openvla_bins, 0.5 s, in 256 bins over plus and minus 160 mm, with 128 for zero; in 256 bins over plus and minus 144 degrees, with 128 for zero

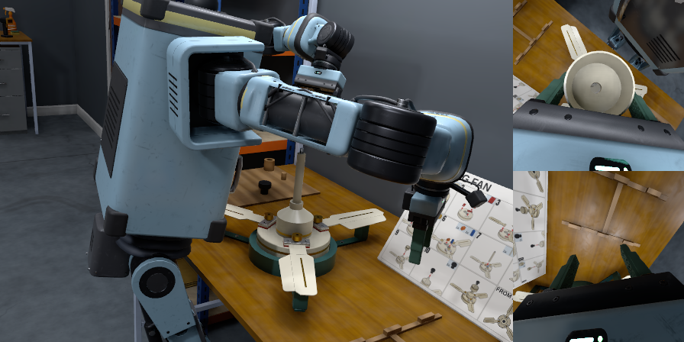R 318 151 1018, -6 94 33, -49 27 -83, 74. L 121 -131 1266, -36 93 -12, -83 -25 50, 92. Base. Camera 668, 6 -94 -34

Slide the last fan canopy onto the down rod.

128 128 128 128 128 128 171 124 148 127 125 130 130 204 128 128 128
